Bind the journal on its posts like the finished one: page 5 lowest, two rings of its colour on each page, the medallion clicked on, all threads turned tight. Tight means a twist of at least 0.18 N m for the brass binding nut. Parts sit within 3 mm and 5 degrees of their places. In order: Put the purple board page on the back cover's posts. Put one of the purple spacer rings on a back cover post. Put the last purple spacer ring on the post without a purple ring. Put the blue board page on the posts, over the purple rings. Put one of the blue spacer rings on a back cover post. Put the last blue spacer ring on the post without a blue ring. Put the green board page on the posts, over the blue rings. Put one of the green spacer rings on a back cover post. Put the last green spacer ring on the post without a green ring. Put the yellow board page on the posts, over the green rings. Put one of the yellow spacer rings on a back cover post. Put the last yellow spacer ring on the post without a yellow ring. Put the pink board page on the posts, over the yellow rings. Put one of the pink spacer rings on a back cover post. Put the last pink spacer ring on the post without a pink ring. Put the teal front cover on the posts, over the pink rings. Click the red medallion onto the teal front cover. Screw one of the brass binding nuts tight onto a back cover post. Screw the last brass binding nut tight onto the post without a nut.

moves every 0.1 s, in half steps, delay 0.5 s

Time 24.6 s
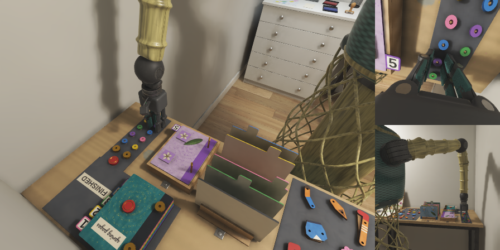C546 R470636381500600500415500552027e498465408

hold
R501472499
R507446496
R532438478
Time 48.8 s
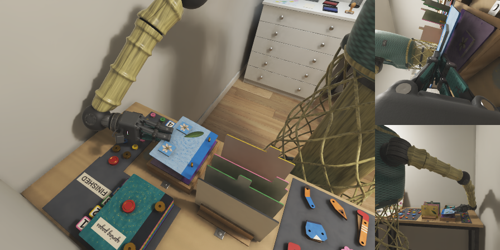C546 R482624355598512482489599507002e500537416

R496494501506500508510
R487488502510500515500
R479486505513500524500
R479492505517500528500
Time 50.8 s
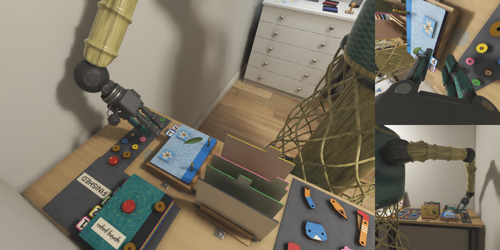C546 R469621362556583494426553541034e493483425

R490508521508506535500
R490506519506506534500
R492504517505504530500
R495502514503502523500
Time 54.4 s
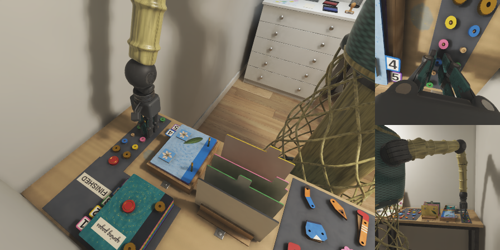C546 R465631372499600500415499552015e500462404

R594464463
R593464462
R593466462
R587470465
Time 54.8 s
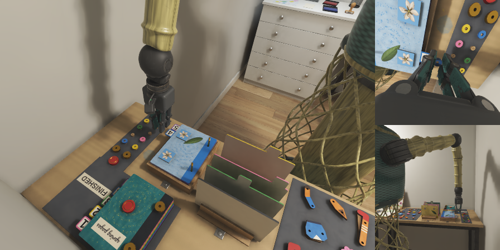C546 R481620365499600500415499552015e508448392

R576472468
R558478475
R538486484
R520494491
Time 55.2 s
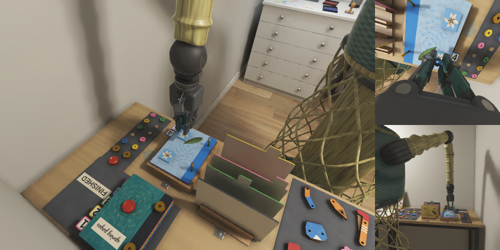C546 R502613357499600500415499552015e520437376

hold
hold
hold
hold
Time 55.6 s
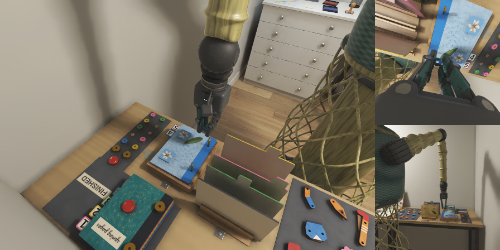C546 R515608352499600501415499552015e528432367

hold
hold
R504522501
R507542501
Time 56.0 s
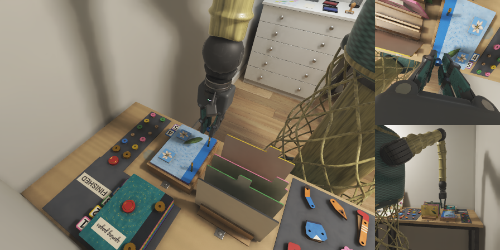C546 R515608352500600500415500552015e529432367

R506542500
R500530500
R501524501
R503520503
R500510500
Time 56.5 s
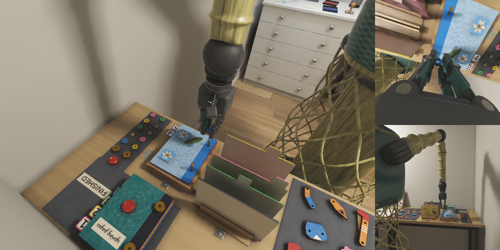C546 R516612352500600500415500552015e528436365

hold
hold
hold
R500520500
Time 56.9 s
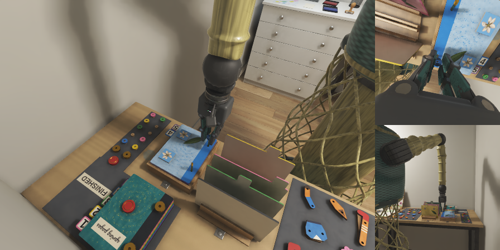C546 R517618352500600500415500552015e527441362

R500540500
R500542500
R500530500
R501516501
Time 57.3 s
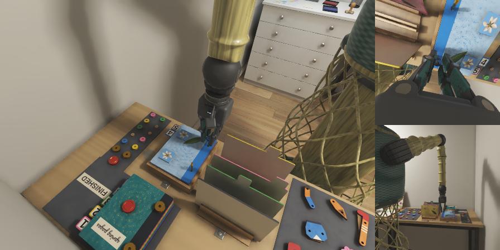C546 R516618352500600500415500552015e527441362

R501504501500500500510
hold
hold
hold
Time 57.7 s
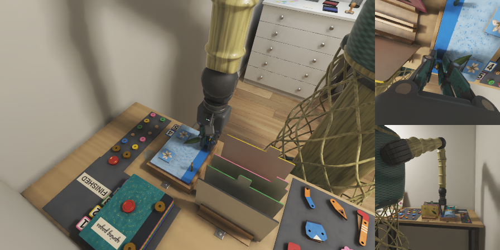C546 R516626352500600500415500552015e525449359

R501500499
hold
hold
hold
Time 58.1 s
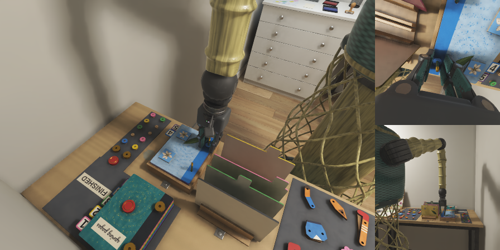C546 R516627352500600500415500552025e524449359

R500474500
R497446500500500500509
R480430503
R459436508
R429464509
